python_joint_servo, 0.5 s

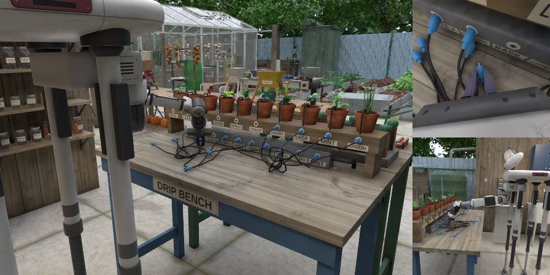R joints -70 94 102 103 -60 -69 -80, 800 232 15, 40 31 -86, 61 -79 0, 12. Torso joints 607. Base. Camera -272 -782 438, 71 65 -26, 67 -74 -1
arm.servo_j([-1.217, 1.643, 1.780, 1.805, -1.055, -1.213, -1.390])
arm.gripper.move(0.012)
torso.move(0.607)
base.move(0.000, 0.000, 0.000)

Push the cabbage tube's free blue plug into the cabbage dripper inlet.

arm.servo_j([-1.261, 1.698, 1.749, 1.879, -1.101, -1.230, -1.395])
arm.gripper.move(0.000)
